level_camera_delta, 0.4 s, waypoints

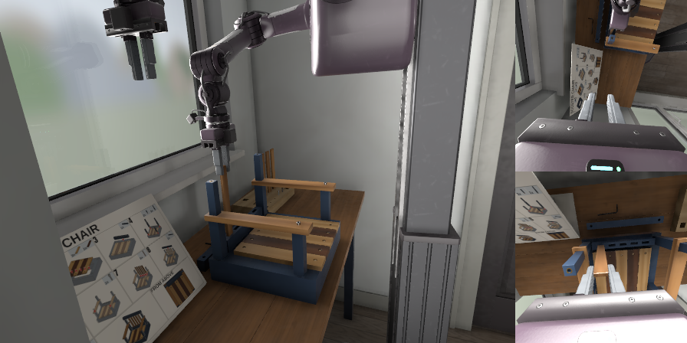R -115 231 823, 1 100 0, 41 0 91, 25. L -226 -31 640, 0 100 1, 93 0 -36, 22. Base. Camera 546, -2 29 96, 100 7 0

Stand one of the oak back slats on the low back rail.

R500509500501501500476 L500500500500500500500 B500500500
